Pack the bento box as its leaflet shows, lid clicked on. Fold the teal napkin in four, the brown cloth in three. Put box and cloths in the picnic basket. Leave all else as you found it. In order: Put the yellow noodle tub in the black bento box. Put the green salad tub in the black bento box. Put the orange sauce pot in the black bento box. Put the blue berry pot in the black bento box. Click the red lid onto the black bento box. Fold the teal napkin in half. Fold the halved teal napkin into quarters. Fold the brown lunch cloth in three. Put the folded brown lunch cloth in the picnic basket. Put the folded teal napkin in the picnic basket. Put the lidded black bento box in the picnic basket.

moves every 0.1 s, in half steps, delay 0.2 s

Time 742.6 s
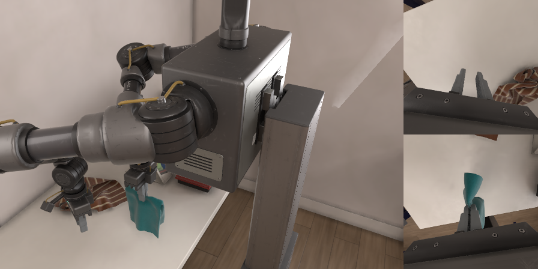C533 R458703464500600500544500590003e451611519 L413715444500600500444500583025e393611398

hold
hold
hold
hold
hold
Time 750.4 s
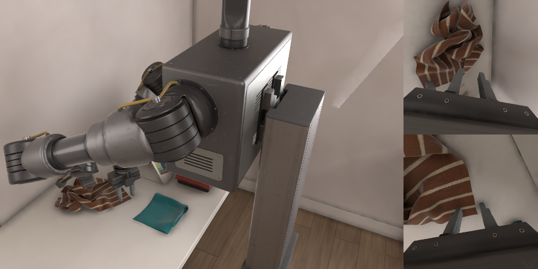C533 R433746511500600500580500560041e467635542 L399721510481577562458437566034e404631416

hold
hold
L500500500
hold
hold
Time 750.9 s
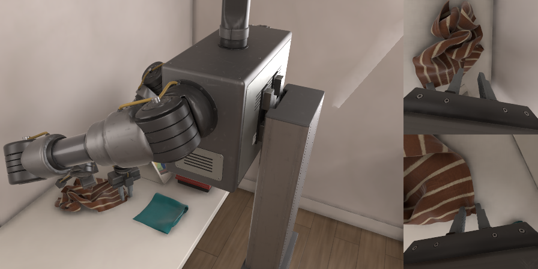C533 R433746511499600500580501560010e467635542 L399721510481577562458437566034e404631416

R501504503
hold
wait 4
R503504503
R503502503503496503500
R503502503506490511500 L501502503501500503500
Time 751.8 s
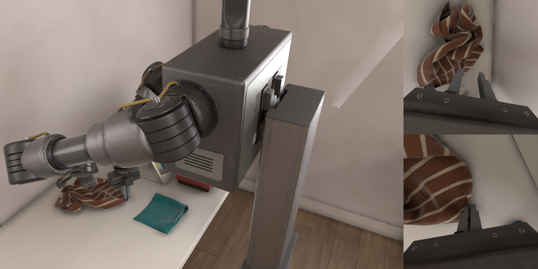C533 R433746511499600500580501560003e467635542 L399721510481577562458437566034e404631416

R505498504510482527500 L504514515505498509500
R506494505514472537500 L511528529510498516500
R508492506516466547500e530504554 L517548550518498528500
R507488503515464549500e542516557 L520560558522496534500
R507488503512472541500e546522552 L518568546516496527500
